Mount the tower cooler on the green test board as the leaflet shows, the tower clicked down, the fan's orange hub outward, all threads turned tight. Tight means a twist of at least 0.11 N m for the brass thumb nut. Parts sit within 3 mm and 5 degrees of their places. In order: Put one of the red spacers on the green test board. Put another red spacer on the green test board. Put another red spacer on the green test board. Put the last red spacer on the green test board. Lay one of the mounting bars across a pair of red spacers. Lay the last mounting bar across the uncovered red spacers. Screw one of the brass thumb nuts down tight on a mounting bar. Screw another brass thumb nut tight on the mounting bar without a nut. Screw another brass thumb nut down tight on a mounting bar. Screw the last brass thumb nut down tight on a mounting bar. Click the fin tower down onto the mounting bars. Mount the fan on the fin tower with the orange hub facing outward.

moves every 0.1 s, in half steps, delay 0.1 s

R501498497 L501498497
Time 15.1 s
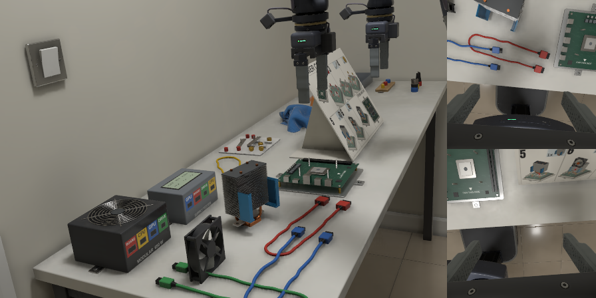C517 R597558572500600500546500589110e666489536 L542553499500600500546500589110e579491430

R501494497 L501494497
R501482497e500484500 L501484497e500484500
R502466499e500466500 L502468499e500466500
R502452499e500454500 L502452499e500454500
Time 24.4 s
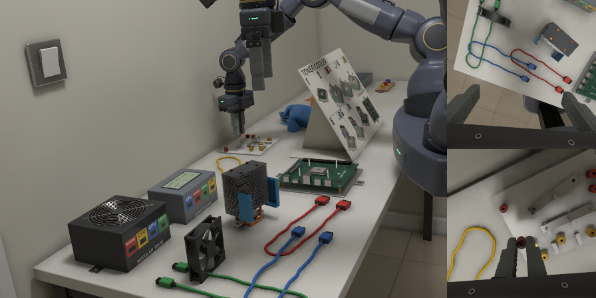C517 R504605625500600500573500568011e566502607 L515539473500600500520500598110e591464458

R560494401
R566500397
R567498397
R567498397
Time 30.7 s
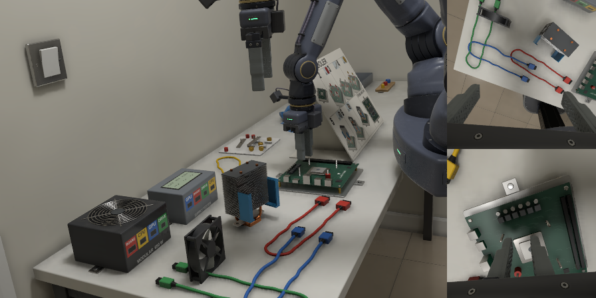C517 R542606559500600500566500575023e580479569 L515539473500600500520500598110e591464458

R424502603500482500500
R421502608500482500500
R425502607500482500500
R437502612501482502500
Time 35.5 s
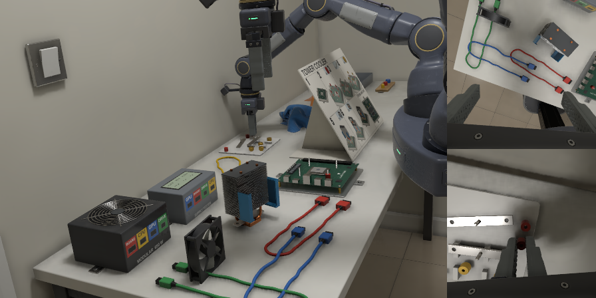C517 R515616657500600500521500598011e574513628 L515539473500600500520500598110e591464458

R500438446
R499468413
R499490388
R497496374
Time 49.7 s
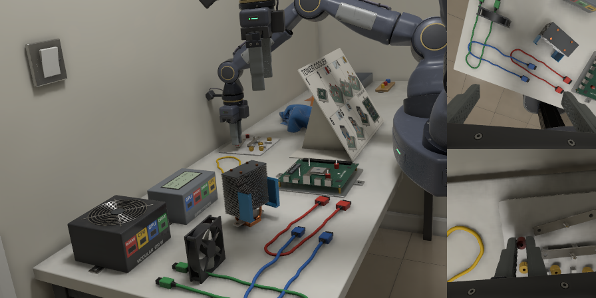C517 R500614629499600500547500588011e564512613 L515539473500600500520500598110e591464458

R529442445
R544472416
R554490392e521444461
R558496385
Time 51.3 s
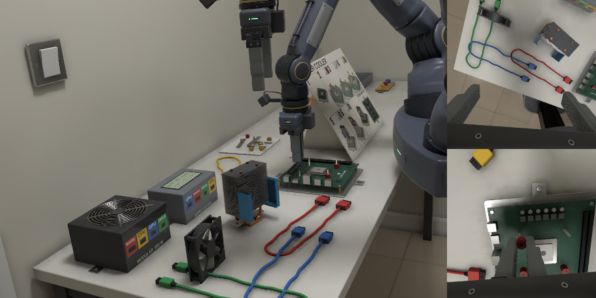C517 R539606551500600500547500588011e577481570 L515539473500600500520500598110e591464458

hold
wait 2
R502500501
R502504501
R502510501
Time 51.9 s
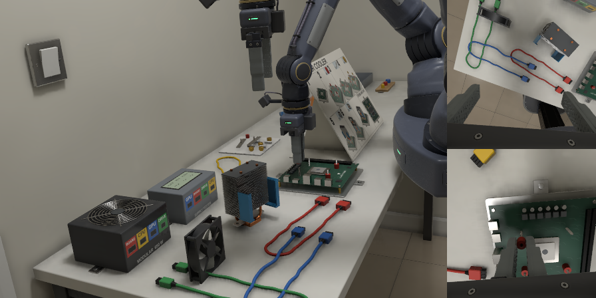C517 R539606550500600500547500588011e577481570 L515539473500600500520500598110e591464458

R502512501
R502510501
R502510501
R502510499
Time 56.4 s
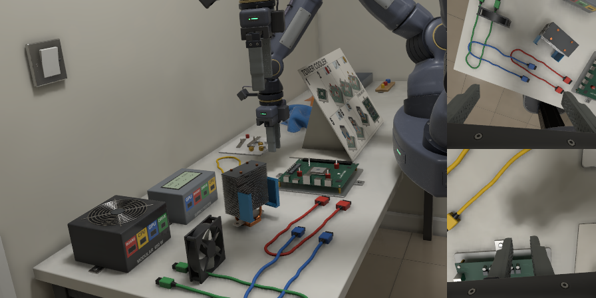C517 R525607583500600500546500589022e573486589 L515539473500600500520500598110e591464458

R455504624501500502500
R465504630503498503500
R475502631504498507500
R485500630504498507500
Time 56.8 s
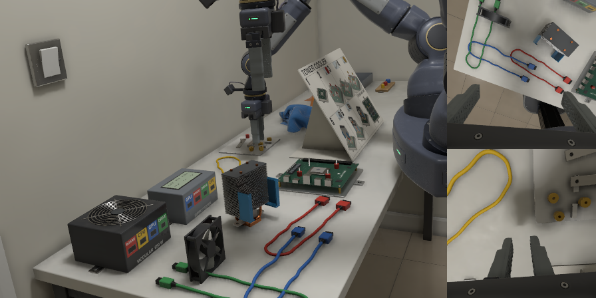C517 R516608609499600501545500589022e572492603 L515539473500600500520500598110e591464458

R488500632505500509500
R489502629505500509500
R491502629505498509500
R492502624504498507500
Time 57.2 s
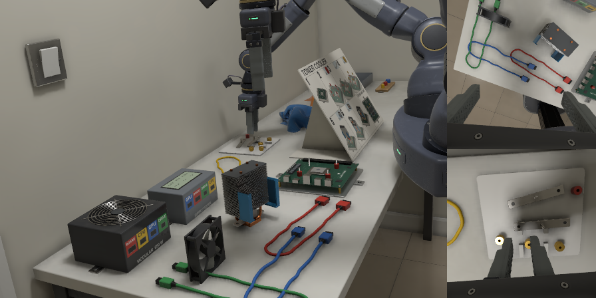C517 R513608636493600503544500590022e574497616 L515539473500600500520500598110e591464458

R493502614504500507500
R494500586503500505500
R496498553
R499498525503500503500
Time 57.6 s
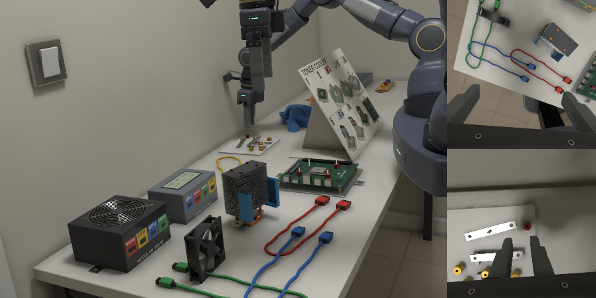C517 R512608658489599505544500590022e576505626 L515539473500600500520500598110e591464458

hold
R502498499501500502500
hold
hold
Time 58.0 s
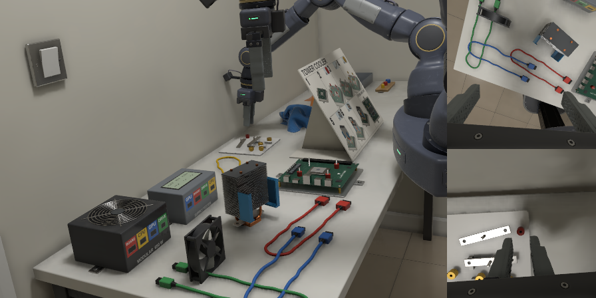C517 R511609660488599506544500590022e577506627 L515539473500600500520500598110e591464458

R500518500500502500500
R496538501500504500500
R494550502500506500500
R494544502
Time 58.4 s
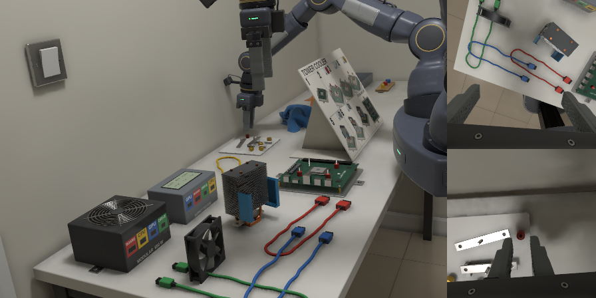C517 R511614660488599506545500589022e575509628 L515539473500600500520500598110e591464458

R498528501500502500500
hold
hold
R501496498500500500486
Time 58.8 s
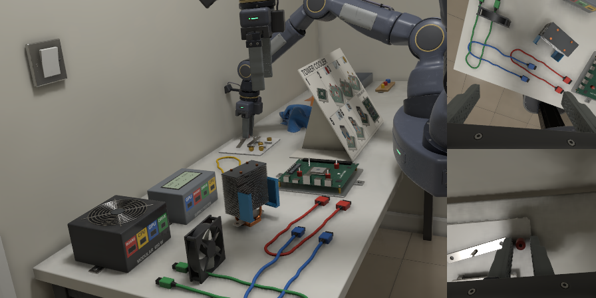C517 R510619660488599506547500588022e573514628 L515539473500600500520500598110e591464458

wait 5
R502500499500500500496
hold
hold
R502482499
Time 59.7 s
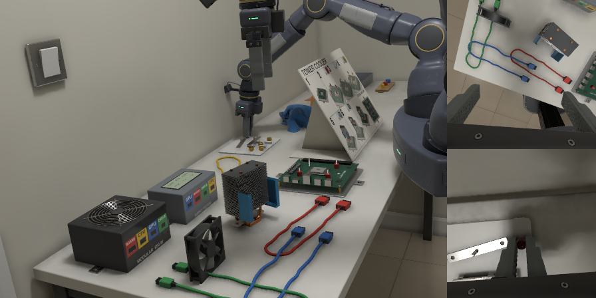C517 R510619660488599506547500588011e573514628 L515539473500600500520500598110e591464458

R501462498
R502434491
R506424478
R509440448499502498500
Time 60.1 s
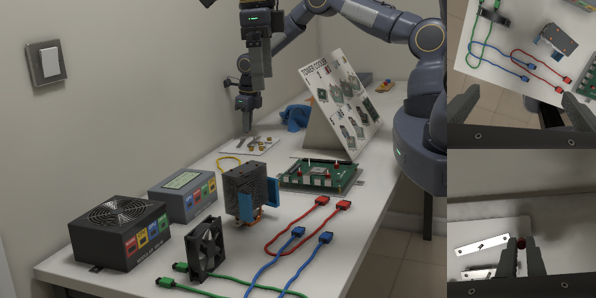C517 R510612659488599506547500588011e575509627 L515539473500600500520500598110e591464458

R513468416498502494500
R516488390497502495500
R519494379497502495500
R520498374497502495500
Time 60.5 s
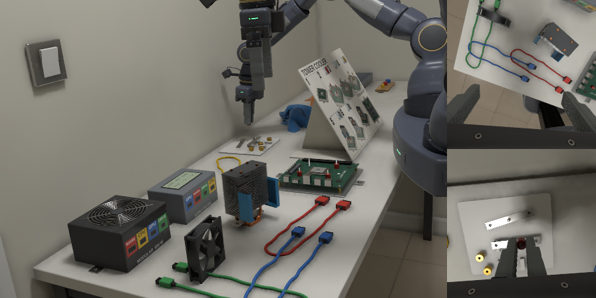C517 R512604644491599505548500588011e576498619 L515539473500600500520500598110e591464458

R519498373497500495500
R521500370497500495500
R521500372497502495500e492480446
R519500371496502493500e489484445
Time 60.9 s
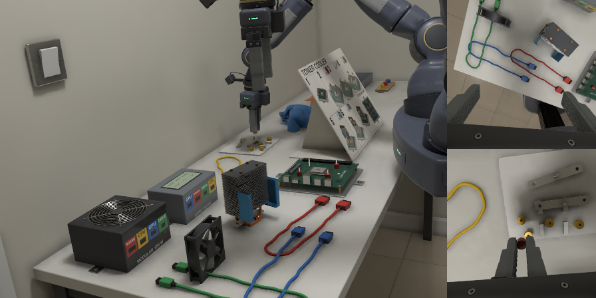C517 R516604618494600503548500588011e575490607 L515539473500600500520500598110e591464458

R520498374497502495500e491486442
R531498378
R545498384
R567498401501502504500
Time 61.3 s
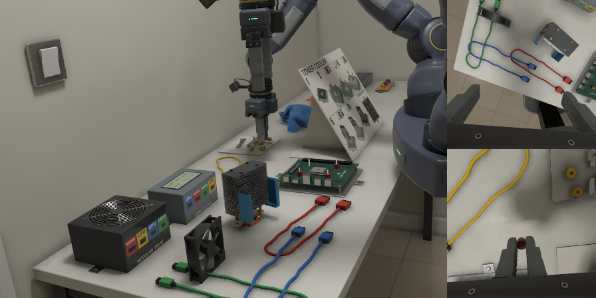C517 R520604591498600501550500587011e574486595 L515539473500600500520500598110e591464458

R588500418504502507500
R600500434507502511500
R599500444507502511500
R576506459505500509500
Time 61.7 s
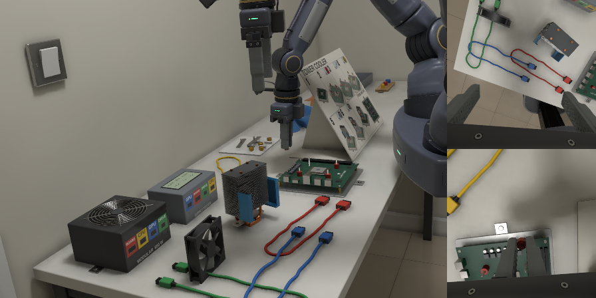C517 R537604573493600504551500586011e580478580 L515539473500600500520500598110e591464458

R549512474
R524512489501500502500
hold
hold
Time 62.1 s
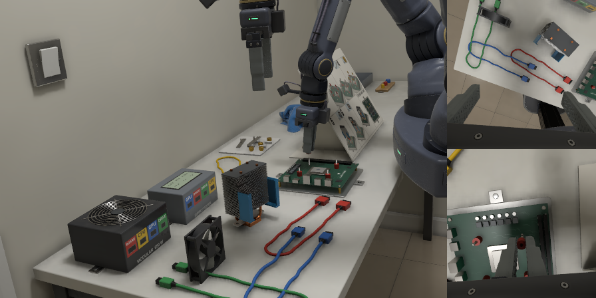C517 R548606567489599506551500586011e584475570 L515539473500600500520500598110e591464458

R502498501
hold
R502504501
R501510502
R501512502
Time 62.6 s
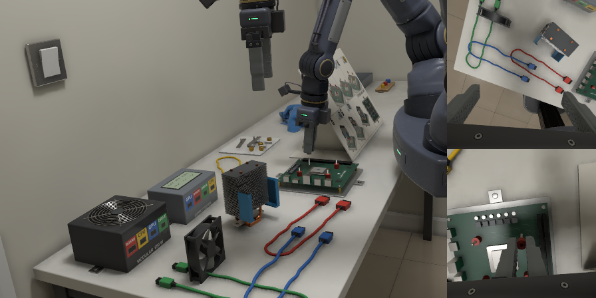C517 R548606567488599507551500586011e584475570 L515539473500600500520500598110e591464458

R502510499
R502510499
R502510501
R502512501
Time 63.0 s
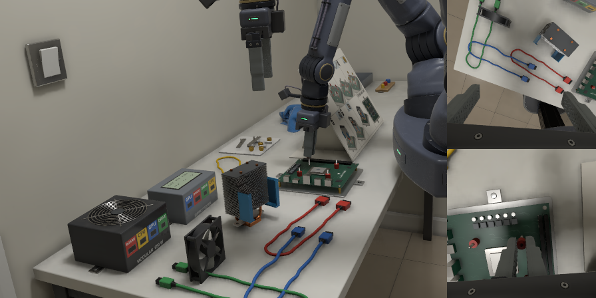C517 R548609567488599507551500586011e582477568 L515539473500600500520500598110e591464458

R502512501
R502510499
R502510499
R502510499
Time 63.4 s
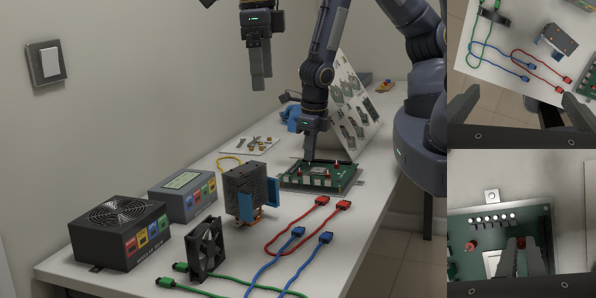C517 R548611567488599507551500586011e580479567 L515539473500600500520500598110e591464458

R501512502
R501510502
R502510501
R502506501
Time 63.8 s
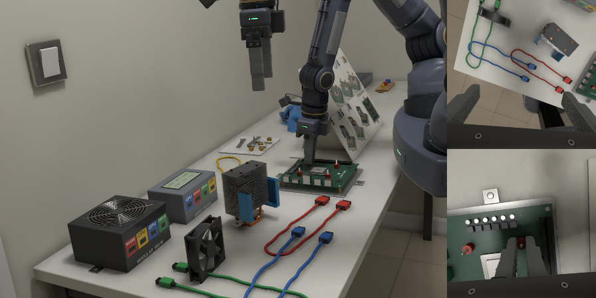C517 R548614567488599507551500586011e578481566 L515539473500600500520500598110e591464458

hold
hold
R502500499500500500510
R502500499500500500508
hold
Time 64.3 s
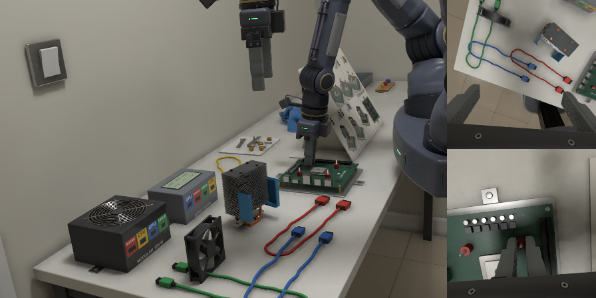C517 R548615567488599507551500586011e577481566 L515539473500600500520500598110e591464458

hold
hold
hold
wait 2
R502484501
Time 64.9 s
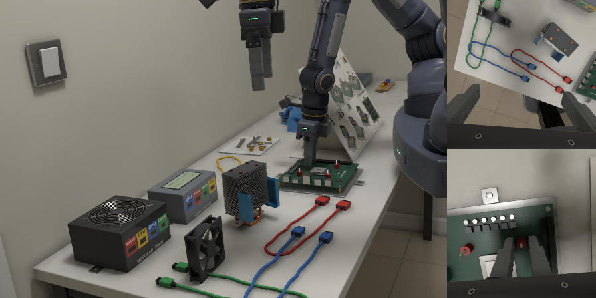C517 R548615567489599507551500586019e577482566 L515539473500600500520500598110e591464458

R501468502500500500497
R494456508
R484456517499500498500
R462472535499498496500
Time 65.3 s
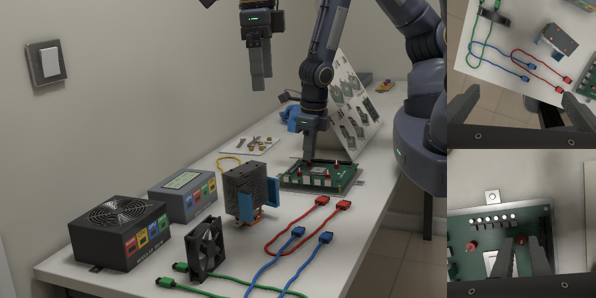C517 R547609567489599507551500586019e581478569 L515539473500600500520500598110e591464458

R440490554496498493500
R421500567495498491500
R413500575494498493500
R411500578494498493500
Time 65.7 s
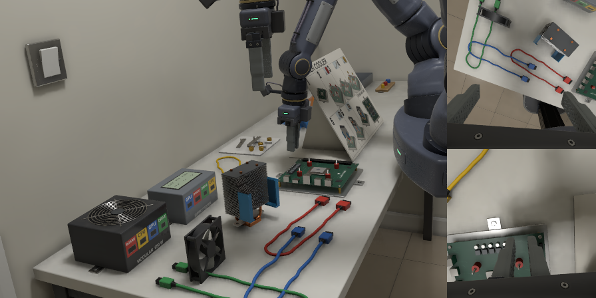C517 R536606577493600504550499587016e578480583 L515539473500600500520500598110e591464458

R414500581496496493500
R426500588496496493500
R446500598497498495500
R470500610498498499500
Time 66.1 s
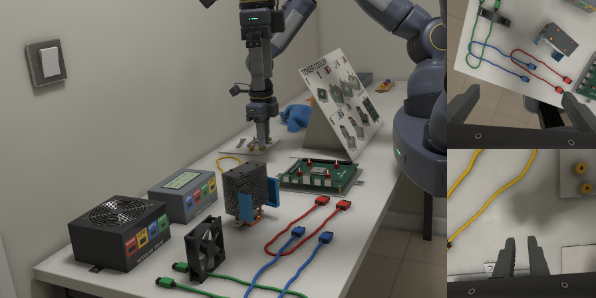C517 R518606594499600501548500588016e572490597 L515539473500600500520500598110e591464458

R490500617500496500500
R501500620
R503500619
R504500613500498500500
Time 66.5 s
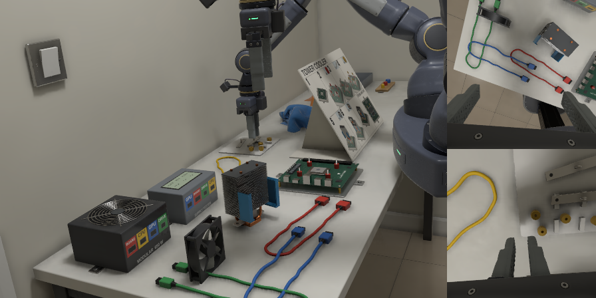C517 R514606618500600500546500589016e572496610 L515539473500600500520500598110e591464458

R505500604500496500500
R504500576
R503498551
R502498522
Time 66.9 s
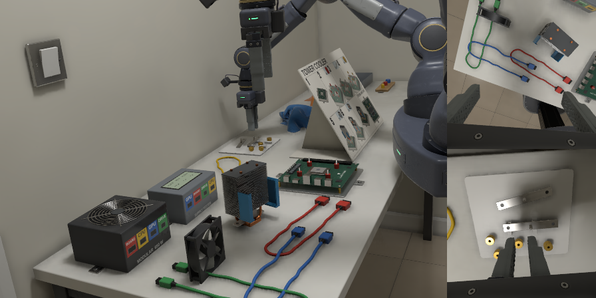C517 R515607639501600499545500590016e574501620 L515539473500600500520500598110e591464458

R502498508
hold
hold
R501518498
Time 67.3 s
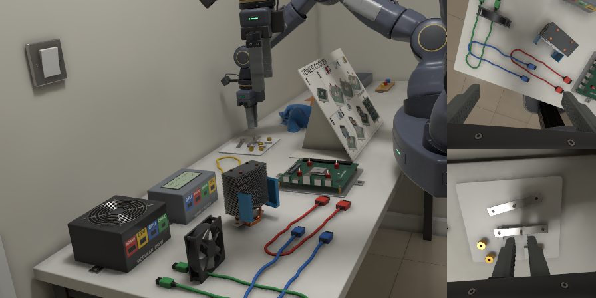C517 R515607642500600500545500590016e574502621 L515539473500600500520500598110e591464458

R501538498
R502548499
R502542499501498502500
R502526499
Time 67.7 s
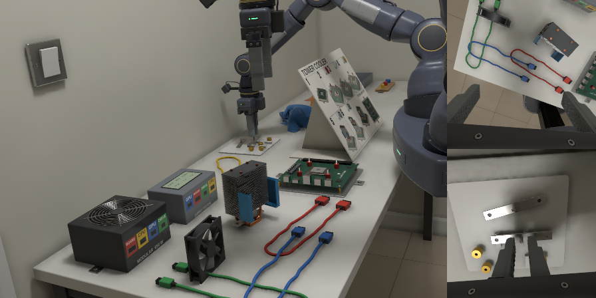C517 R514614642500600500544500590016e572506621 L515539473500600500520500598110e591464458

R502508499
R502500499
R502498499500500500484
R502498499
hold
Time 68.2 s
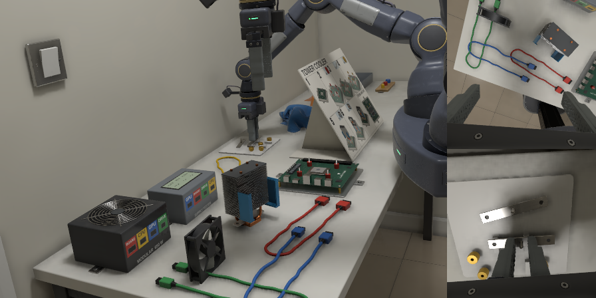C517 R515617642500600500544500590016e572508622 L515539473500600500520500598110e591464458

hold
hold
hold
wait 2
R502480499
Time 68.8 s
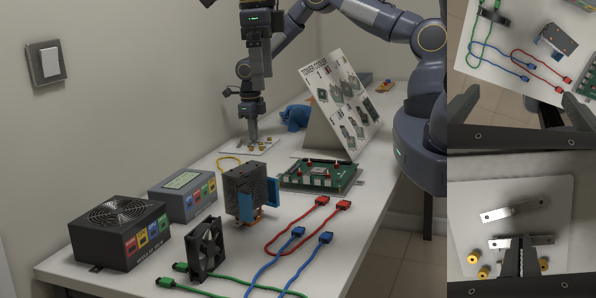C517 R515617642500600500544500590003e572508622 L515539473500600500520500598110e591464458

R503460497
R504440484
R505434465
R508450431
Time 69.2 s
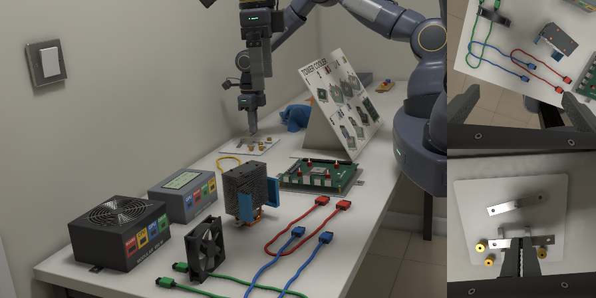C517 R515608640500600500544500590003e574503621 L515539473500600500520500598110e591464458

R515476401e506456461
R519492379e500462452
R518496369e496466445
R520498366e494472439
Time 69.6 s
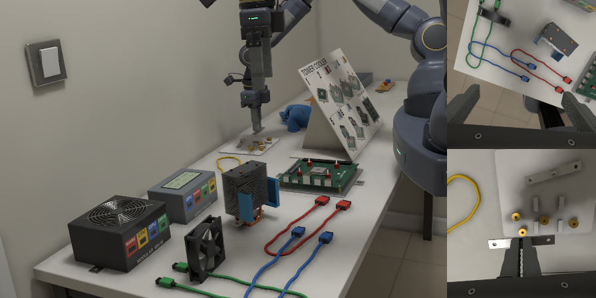C517 R518603619500600500544500590003e576493613 L515539473500600500520500598110e591464458

R522500366500496500500
R531498367500476500500
R540498371500452500500
R553498374499424498500
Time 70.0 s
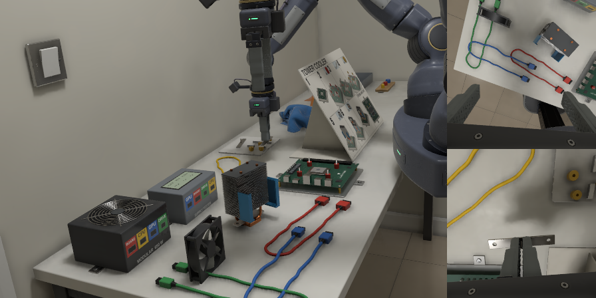C517 R523603592500600500533500594003e575487600 L515539473500600500520500598110e591464458

R563498381499404498500
R566498385498392501500
R567500387498390501500
R565500389500392500500
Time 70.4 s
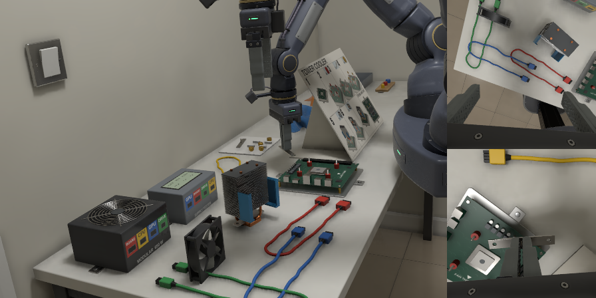C517 R535603566500600500465500594003e577483592 L515539473500600500520500598110e591464458

R561502396500398500500
R547508421499422498500
R532514450499448498500
R517510477500476500500
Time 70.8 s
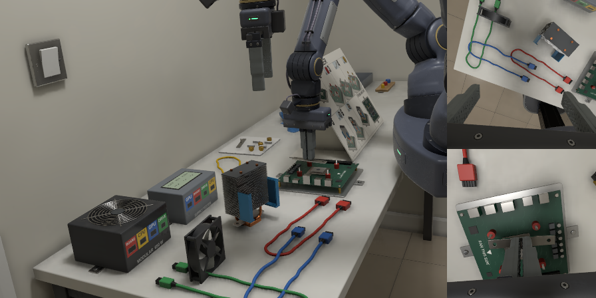C517 R546605548500600501416500554003e575483585 L515539473500600500520500598110e591464458

R506504492498492501500
hold
hold
R502498501
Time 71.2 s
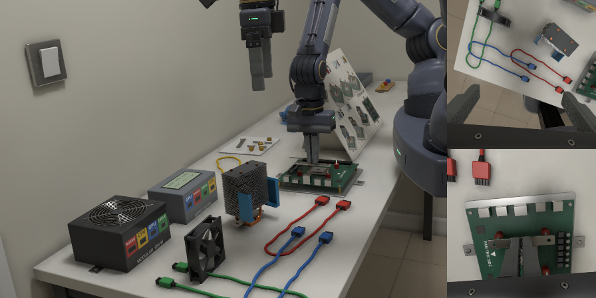C517 R547606546500600500412500548003e574484583 L515539473500600500520500598110e591464458

hold
R502500501
R502506501
R502510501
R502510501
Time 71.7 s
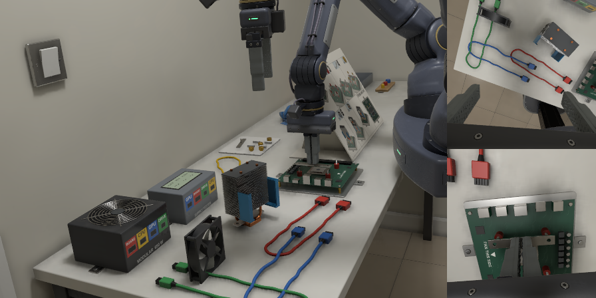C517 R547607546500600500412500548003e574484583 L515539473500600500520500598110e591464458

R501510502
R501510502
R502510501501500502500
R502510501
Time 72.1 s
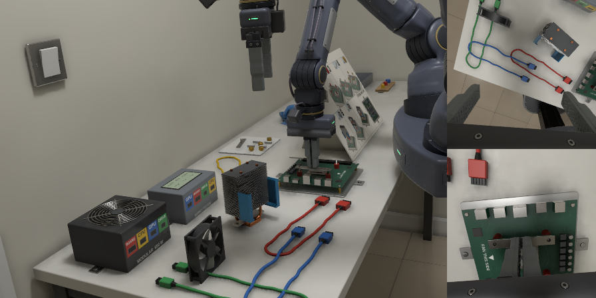C517 R547609546500600500412500548003e573485582 L515539473500600500520500598110e591464458

R502512499
R502510499
hold
R502500501
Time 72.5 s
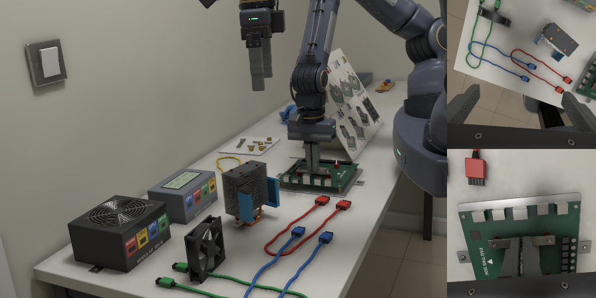C517 R547611546500600500412500548003e571487580 L515539473500600500520500598110e591464458

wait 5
R501500504
hold
hold
hold
R502500501500500500511
hold
